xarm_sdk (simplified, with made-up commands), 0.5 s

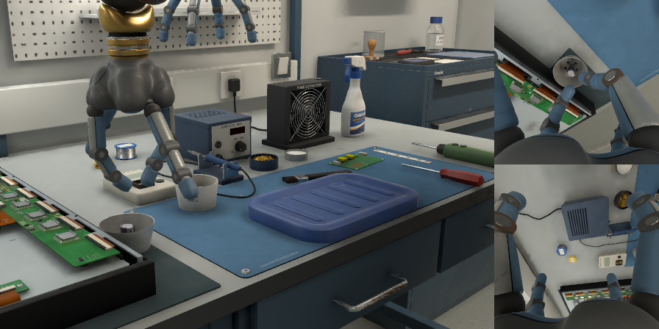R 746 -359 1090, -1 0 -100, 17 99 0, 195, tips 0 -110 179, 109 0 179, 0 109 179, -109 0 179. L 776 214 913, 0 0 -100, -71 -70 -1, 17, tips 0 18 179, 146 0 157, 0 -18 179, -144 0 160. Camera 544 1024 1168, 8 -96 -27, -100 -8 -1
right.set_servo_cartesian([746.4, -359.3, 1090.2, -179.8, -0.3, 170.2])
right.set_gripper_position(850)
right.move_thumb(0.0, -109.6, 178.9)
right.move_index(109.4, 0.0, 179.0)
right.move_middle(0.0, 109.4, 179.0)
right.move_ring(-109.4, 0.0, 179.0)
left.set_servo_cartesian([776.1, 213.7, 913.2, -179.7, 0.0, -45.3])
left.set_gripper_position(72)
left.move_thumb(0.0, 18.4, 179.1)
left.move_index(145.7, 0.0, 157.4)
left.move_middle(-0.2, -17.8, 178.6)
left.move_ring(-143.7, 0.0, 159.7)

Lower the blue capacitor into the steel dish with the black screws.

right.set_servo_cartesian([746.0, -359.5, 1090.5, -179.8, -0.2, 170.2])
left.set_servo_cartesian([724.3, 162.1, 979.7, -179.8, 0.0, -45.4])
left.set_gripper_position(301)
left.move_thumb(0.0, 44.1, 179.1)
left.move_index(145.7, 0.0, 157.8)
left.move_middle(-0.2, -44.2, 179.0)
left.move_ring(-147.3, 0.0, 156.2)
